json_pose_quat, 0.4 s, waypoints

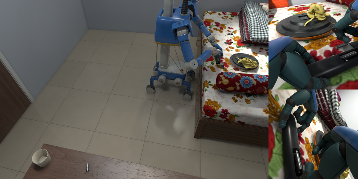R 508 -31 47, 37 1 -93, 56 79 23, 13, tips 17 25 107, 18 61 108, 6 44 75. L 490 63 14, 3 -61 -79, -100 -4 -1, 27, tips 19 -17 124, 15 -72 125, 6 -46 63. Base. Camera 191 -1914 1429, -25 64 -73, 95 30 -6
{"right": {"position": [0.508, -0.031, 0.047], "rotation": [0.177, 0.316, 0.930, 0.066], "gripper": 0.013, "thumb": [0.017, 0.025, 0.107], "index": [0.018, 0.061, 0.108], "middle": [0.006, 0.044, 0.075]}, "left": {"position": [0.490, 0.063, 0.014], "rotation": [0.219, 0.682, -0.658, 0.234], "gripper": 0.027, "thumb": [0.019, -0.017, 0.124], "index": [0.015, -0.072, 0.125], "middle": [0.006, -0.046, 0.063]}, "base": [0.000, 0.000, 0.000]}

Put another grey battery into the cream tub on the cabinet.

{"right": {"position": [0.509, -0.038, 0.043], "rotation": [0.127, 0.458, 0.878, 0.058], "gripper": 0.005, "thumb": [0.018, 0.032, 0.107], "middle": [0.006, 0.043, 0.074]}, "left": {"position": [0.489, 0.063, 0.009], "rotation": [0.223, 0.683, -0.657, 0.229], "gripper": 0.012, "thumb": [0.020, -0.045, 0.117], "index": [0.018, -0.047, 0.117]}}
